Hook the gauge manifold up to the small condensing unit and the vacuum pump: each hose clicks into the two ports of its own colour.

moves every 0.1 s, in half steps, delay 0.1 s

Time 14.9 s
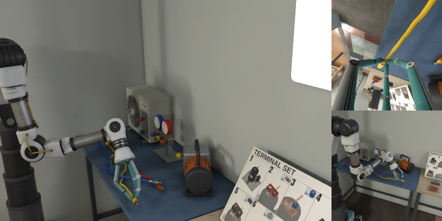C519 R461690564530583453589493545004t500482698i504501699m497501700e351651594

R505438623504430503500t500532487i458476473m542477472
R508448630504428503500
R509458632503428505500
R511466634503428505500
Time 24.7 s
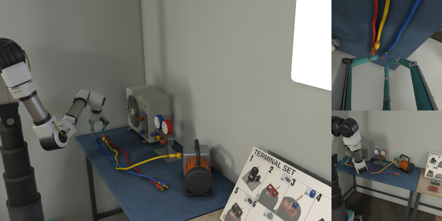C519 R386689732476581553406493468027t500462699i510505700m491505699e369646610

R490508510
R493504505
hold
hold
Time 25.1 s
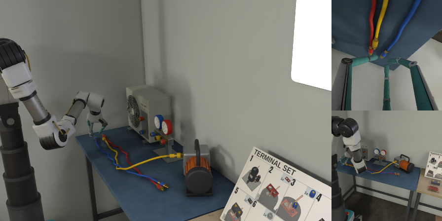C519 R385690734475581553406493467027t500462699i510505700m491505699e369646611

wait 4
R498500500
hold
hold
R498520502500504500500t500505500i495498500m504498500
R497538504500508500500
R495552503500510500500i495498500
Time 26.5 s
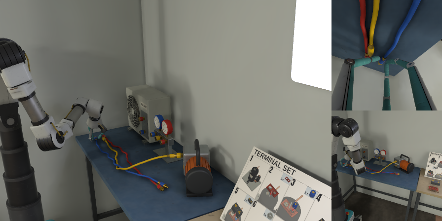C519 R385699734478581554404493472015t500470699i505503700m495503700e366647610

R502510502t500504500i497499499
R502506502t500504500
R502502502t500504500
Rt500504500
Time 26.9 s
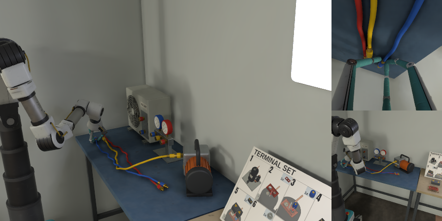C519 R385702734478581555404493472011t500475699i505502700m495502700e366647610

Rt500504500
Rt500504500
Rt500501500i497498499
Rt500512496i483490491m519490491
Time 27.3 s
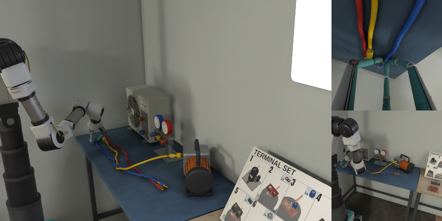C519 R385702734478581555404493472009t500479699i504503700m495503700e366647610

Rt500524490i468481481m533481481
Rt500528489i464479478m537479477
Rt500522492i469483483m531483483
Ri470483483
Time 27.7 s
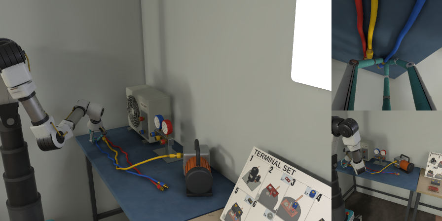C519 R385702734478581555404493472004t500482698i503501699m496501699e366647610

R498492500e493500503
R498480500500502500500
R500464498498508500500
R505448495498516500500
R515438487498530500500
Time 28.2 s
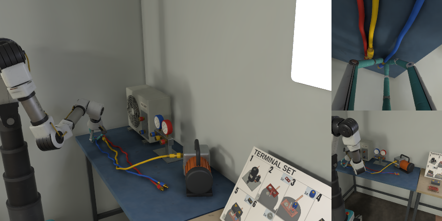C519 R385700734479581555404493473004t500482698i503501699m497501699e365647610

R530436473496544499500
R542442461496558499500t500525491i466481480m534481480e447514482
R554452453496564499500t500528489i462479477m538479477e438514484
R561464448496568499500t500531487i459477473m541477473e435512490
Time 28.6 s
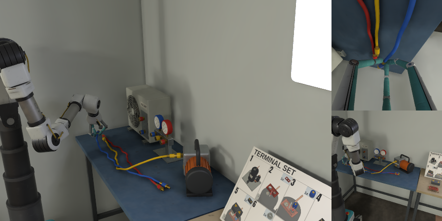C519 R390691731490582556400493494004t500482698i503501699m496501699e360649608

R563472445494568499500e440508497
R567478446494568499500e446506504
R569484448496568501500e451504513
R573490451496568501500e457500522
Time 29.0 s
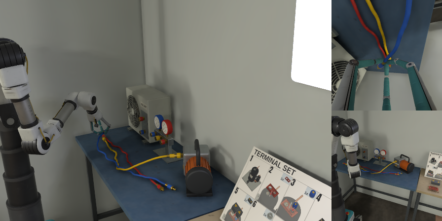C519 R402686722511583554405493531004t500482698i503501699m497501699e350650607

R574496455496568501500e463498532
R579500462496566501500t500527490i462479477m538479477e473494544
R581504471496566501500t500521493i470483483m530483483
R580506485496562501500
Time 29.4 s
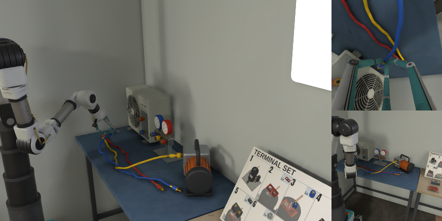C519 R416685714529585545424493564004t500482698i503501699m497501699e344650611

R574506498496554501500
R565504510498540502500
R554502514498524502500
R542500516500512500500
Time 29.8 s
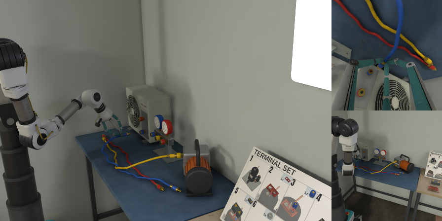C519 R429686711540586532447493585004t500482698i503501699m497501699e344648621

R528500512
R517498509
R509496506
hold
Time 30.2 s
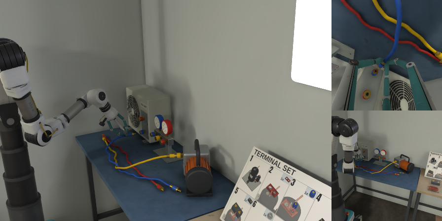C519 R436687713541586530452493587004t500482698i503501699m497501699e348647625

R500498502
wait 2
R500498502
R504496503
R507496503
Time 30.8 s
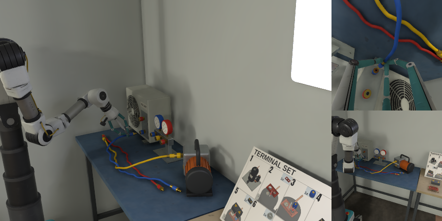C519 R436687714541586530452493587004t500482698i503501699m497501699e349647626

R507494503
R509494504
R509492504
R509492506
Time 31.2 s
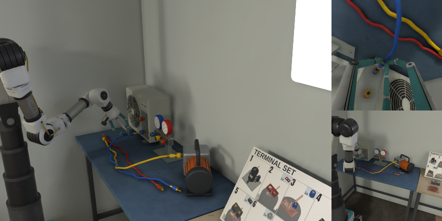C519 R438686714541586530452493587004t500482698i503501699m497501699e351646627

R509494506
R509498508
R509502508
R511504508500500498500
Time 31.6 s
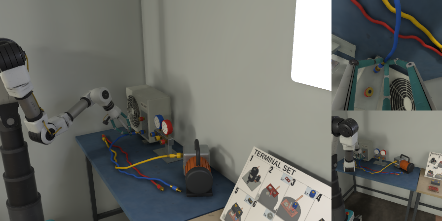C519 R440686715541586530452493587004t500482698i503501699m497501699e352646627

R511502506501498496500
R511500506503498494500
R509498506503496494500
R511496506t500523492i468482482m532482482
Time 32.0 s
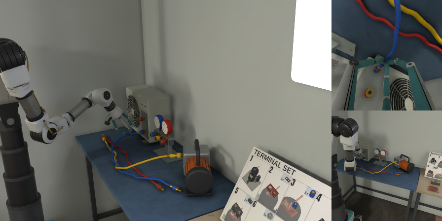C519 R442687716542585530451493587004t500482698i503501699m497501699e353645628

R515496509501498496500t500526490i464480478m536480478
R516494511t500529488i460478475m539478475
R514494511t500531487i459477473m541477473
R516492513
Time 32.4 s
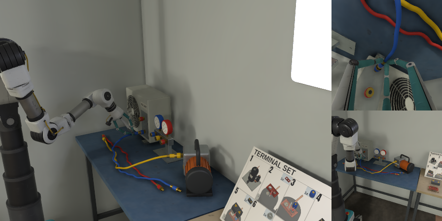C519 R443687717543585531450493586004t500482698i504501699m497501699e354645627

R520492514t500530488
R521492516i458477473
R523492517
R523492517
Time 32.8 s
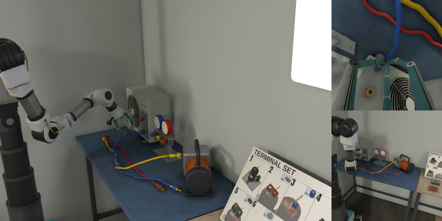C519 R445686718543585531450494587004t500483697i505501699m499502699e356645629

R523490519m538477474
R521490518
R517488518m535477476
R500500502500500500500
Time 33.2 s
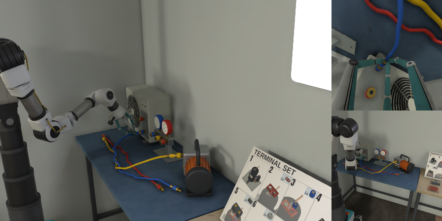C519 R446687718543585530451494587006t500483697i508500700m503502697e357644630

Ri454478471
hold
hold
hold
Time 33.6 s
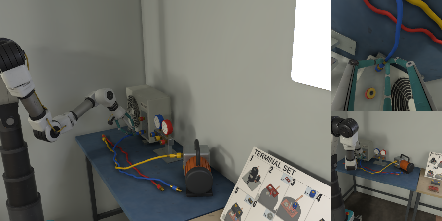C519 R446687718543585530452494587005t500483697i507500700m502502697e357644630

hold
Rt500487500i502505499m488503502
hold
Rt500487500
Rt500485501m489502503
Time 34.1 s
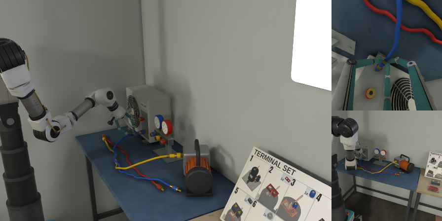C519 R446687719543585530451494587012t500476696i509502700m498504697e357644630

Rt500494501
Rt500499500m499500500
Rt500502501m502500500
Rt500499501
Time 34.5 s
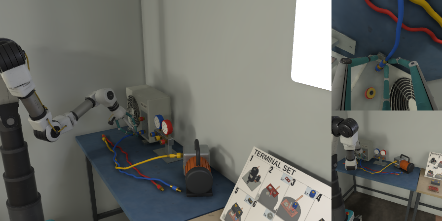C519 R446687718543585530451494587026t500466697i509505700m488506700e357644630

Rt500497502m502500500
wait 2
R496486501
R496472501
R492452498500502500500t500499500
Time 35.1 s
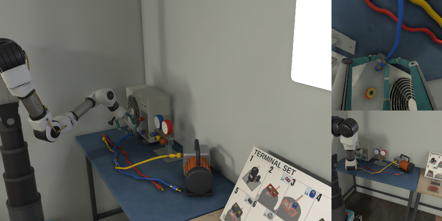C519 R446687718543585530451494587026t500463699i509505700m490506700e357644629

R490438490500506498500
R488428467500514498500
R489424439500522498500
R502434407500530498500
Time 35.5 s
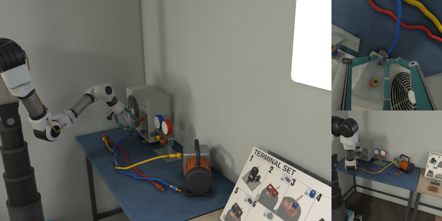C519 R445677716545585529455494589027t500462699i509505700m490506700e355644630

R519446381500536498500
R538464363500540498500
R552476355500542498500e496512467
R563486353498542498500e504510468
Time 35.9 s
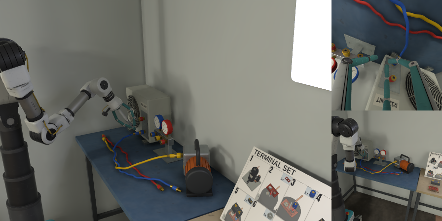C519 R448669699549584522470493595027t500462699i509505700m490506700e353646626

R566492356498544498500
R570494357499544496500
R572496357499544496500
R572496357499544496500
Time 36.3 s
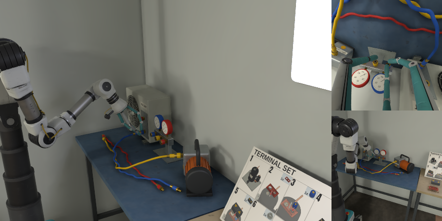C519 R459668675554584509493493600027t500462699i509505700m490506700e354647621

R572496357499544496500
R572498357499544496500
R572500359499542496500
R574506359498542498500
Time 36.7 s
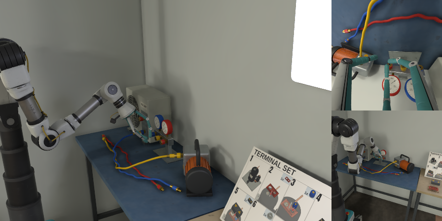C519 R471668650556583496518493598027t500462699i509505700m490506700e359648616

R574512359498542498500
R574522359498544498500
R571532361499544496500
R568548366499544496500
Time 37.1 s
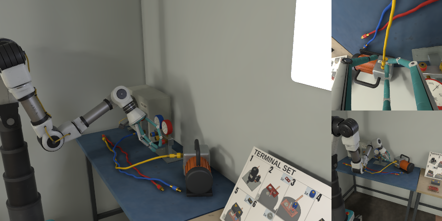C519 R484670626554582482540494591027t500462699i509505700m490506700e366647611

R564562376499542496500
R554572398498534498500
R542574420498526498500
R527564446
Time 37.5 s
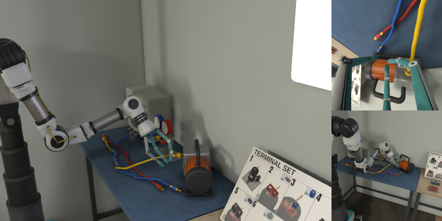C519 R494679604550581469560493579027t500462699i509505700m490506700e374645607

R515552462498508498500
R506536479
R502522488
R501510496
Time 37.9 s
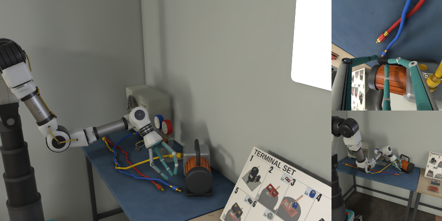C519 R498689597548581465566493575027t500462699i509505700m490506700e376645604

hold
hold
hold
hold
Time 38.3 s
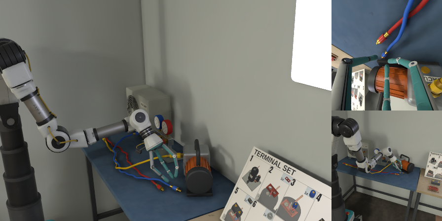C519 R499691596548580465566493575027t500462699i509505700m490506700e376645604

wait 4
R496510501505500505500t500504501i496498500m505497500
R495526503508502510500
R495536503510502510500t500505500i496498500m505497500
R495536503508500510500t500506500i496498500m504497500
R496528501507500505500t500506500i496498500
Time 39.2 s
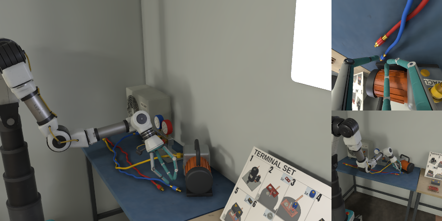C519 R498694596545583468566493574019t500466700i506503700m495503700e377644605

R496520501t500505500
R496514499t500506500m503499499
R494510499t500506500
R494504497t500506500
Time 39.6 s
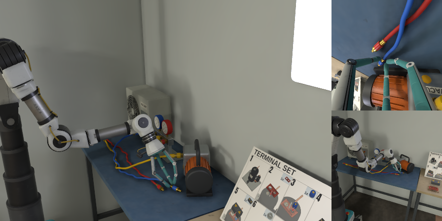C519 R498699597543585470567493574012t500473700i505502700m495502701e377644604

Rt500506500
Rt500501500
Rt500509497i485493494m515493494
Rt500521492i470484484m530484484
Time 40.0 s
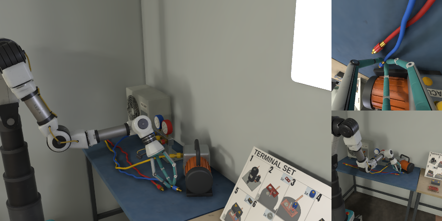C519 R498700596543585470567493574008t500480700i505502701m495502701e377644604

Rt500533486i458477472m543477472
Rt500532486i457476471m543477471
hold
Rt500526490i460479475m539479475
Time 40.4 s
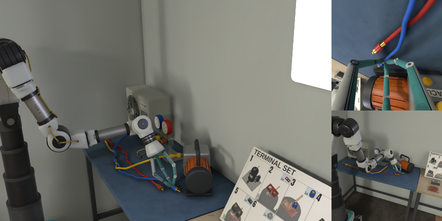C519 R497700596543585470567493574002t500485697i504501700m497500700e377644604

Rt500520493i466482480m533482480
R496490501t500515496i472486485m527486485
R496478501500498500500t500509498i479489490m520489490
R493458505500494500500t500504500i485493494m513493494
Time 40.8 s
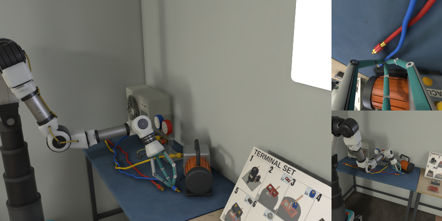C519 R497700596543585470566493574002t500485697i504501700m497500700e377644604

R488434510500488500500t500502500i488495495m511495495
R479410524498476500500t500500501i486497495m513498495
R463388542498464500500t500502500i485496495m515497495
R458396549500462500500t500500502i494502500m505502500
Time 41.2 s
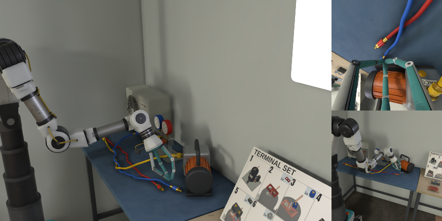C519 R496691598544585473562493578003t500487697i504498700m496497700e376645603

R467428536500472500500t500500502i498504500m501504500
Rt500501501
Rt500504500
Rt500505500
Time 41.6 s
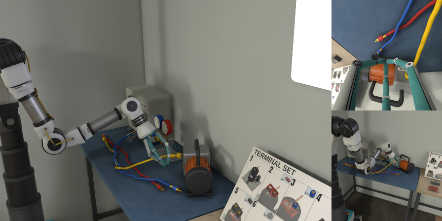C519 R491678604549585481548493588003t500487699i505501701m495500701e372646602

hold
Rt500489500i504504499m496504499
Rt500490500
Rt500489500i504503499
